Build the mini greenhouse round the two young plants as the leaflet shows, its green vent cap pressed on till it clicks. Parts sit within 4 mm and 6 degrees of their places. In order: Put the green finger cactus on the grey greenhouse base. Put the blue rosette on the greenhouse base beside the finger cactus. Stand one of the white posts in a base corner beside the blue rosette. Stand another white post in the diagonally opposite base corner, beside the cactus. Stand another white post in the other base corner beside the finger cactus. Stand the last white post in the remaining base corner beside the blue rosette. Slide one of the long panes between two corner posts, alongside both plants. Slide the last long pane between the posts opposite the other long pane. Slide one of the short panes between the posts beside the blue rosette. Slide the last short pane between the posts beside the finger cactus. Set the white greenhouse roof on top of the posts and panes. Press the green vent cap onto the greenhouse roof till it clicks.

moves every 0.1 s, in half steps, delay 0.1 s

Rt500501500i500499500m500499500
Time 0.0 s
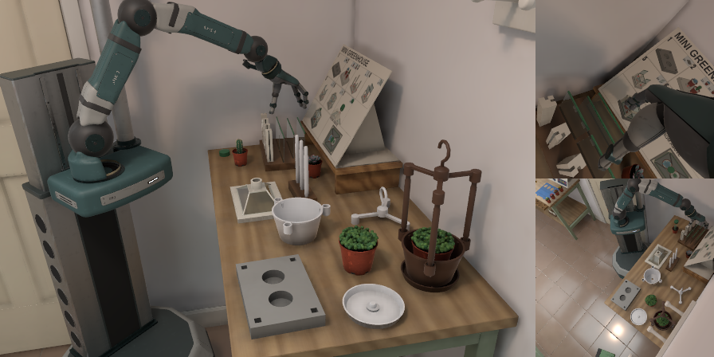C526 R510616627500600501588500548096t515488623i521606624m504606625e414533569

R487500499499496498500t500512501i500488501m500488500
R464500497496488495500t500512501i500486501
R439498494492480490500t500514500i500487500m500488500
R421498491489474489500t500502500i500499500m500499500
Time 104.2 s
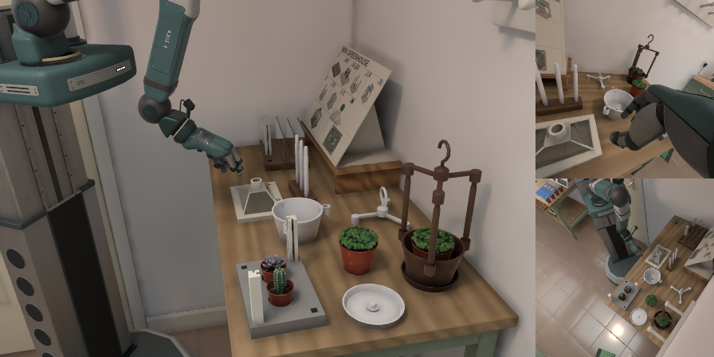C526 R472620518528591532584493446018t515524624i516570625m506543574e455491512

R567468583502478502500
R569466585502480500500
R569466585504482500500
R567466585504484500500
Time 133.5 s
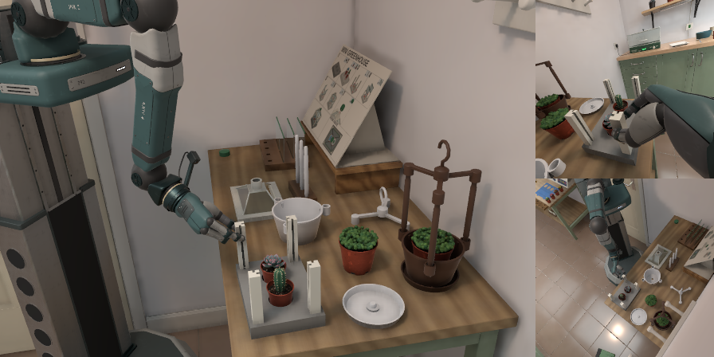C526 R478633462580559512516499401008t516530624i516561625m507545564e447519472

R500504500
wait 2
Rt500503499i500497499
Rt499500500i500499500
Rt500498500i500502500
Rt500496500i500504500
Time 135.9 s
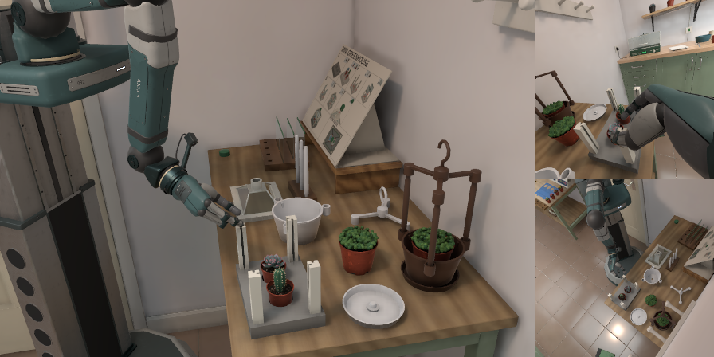C526 R478622462580559512516499401016t516525624i515569626m506544574e446508472

hold
Rt500499500i500501500m500500501
Rt499491502i500510502m499501512
Rt499478502i504523502m499510532
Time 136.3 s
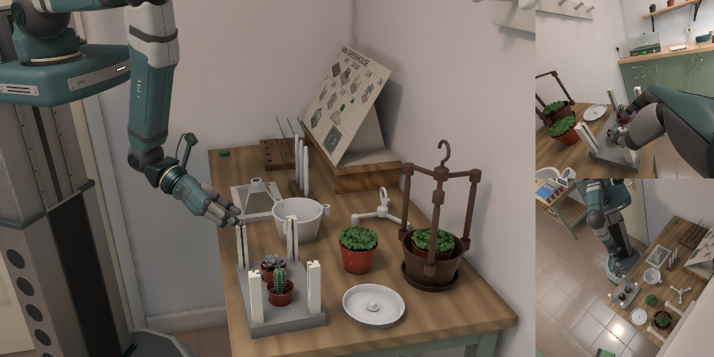C526 R478622462580559512516499401018t515524624i515570626m506543575e446508472

Rt500471500i504526500m499537546
Rt501475498i505522497m500558536
Rt501483497i506514497m501550517
Rm501525502
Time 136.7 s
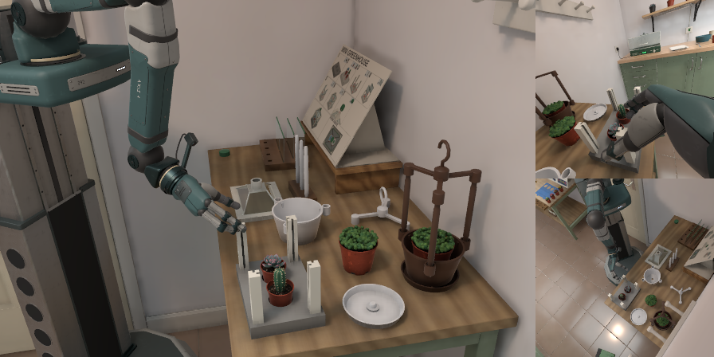C526 R478622462580559512516499401086t515493625i520600626m505589626e446508472

Rm501510499
hold
R503492512500496502500t500511501i500488500m500488500
R509476535498490504500m500488500
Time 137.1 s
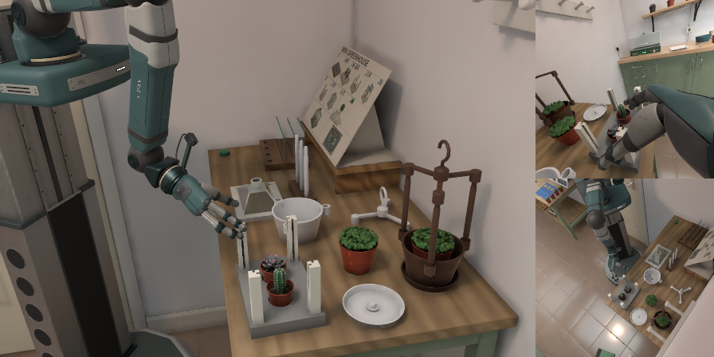C526 R478622462580559512516499401096t516489623i524604625m506605625e446508472

R515460561498482506500t500514501i500489500m500488500
R519448583497476508500t499512500i500489500m500488500
R522444595497472508500t499512500i500488500m500488500
R524444600497470508500t500511500i500489500m500488500
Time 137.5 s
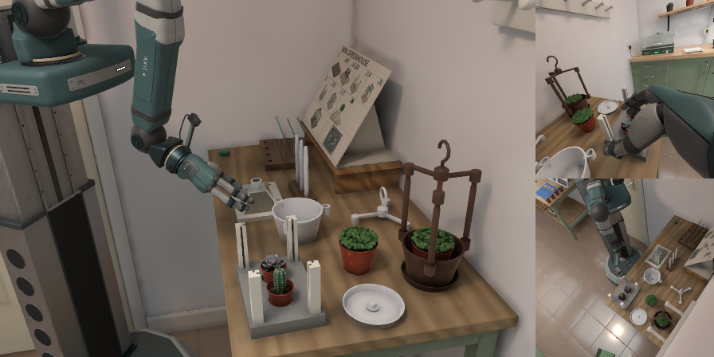C526 R481614475574563522529499404065t515506625i524586626m506587625e448499480

R527450606497468510500t500510500i500488500m500488500
R531458610495466510500t500510500i500488500m500488500
R535468612495464508500t500509500i500487500m500488500
R537478611495464508500t500510500i500489500m500488500
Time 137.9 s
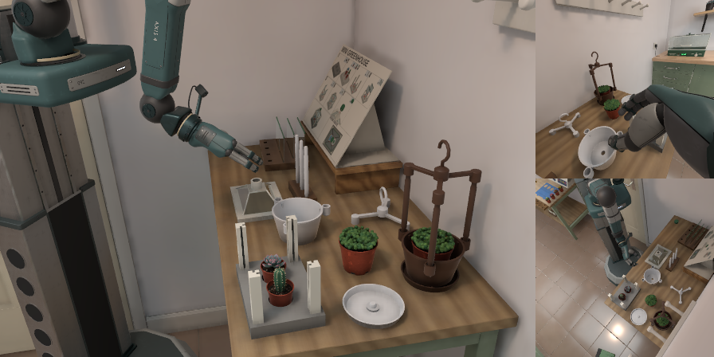C526 R486604497563569536550499414037t515519625i524570626m506571626e449485496

R541486613495464508500t500511500i500494500m500494500
R541494615495466508500t500507500
R541498615494466506500t501507498i500495498m500495498
R541498615493466507500t500504500i500498500m500498500
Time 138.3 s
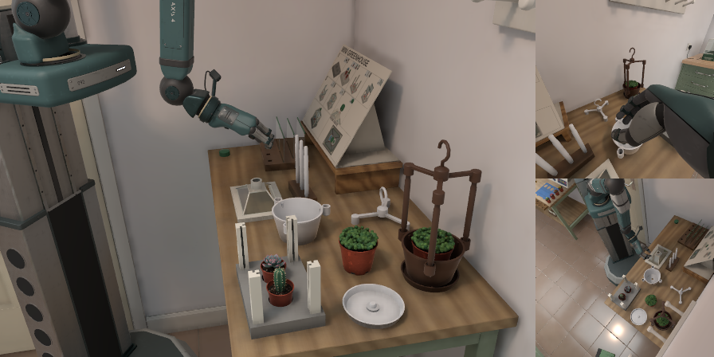C526 R494602523547575547572499431016t515531624i524561625m506562625e449477516

R543498615493468507500t500508498i500496499m500497499
R541498615493468507500t501515495i499493498m500494497
R541498615493470507500t500499500i500501500m500501500
R541498615493470507500
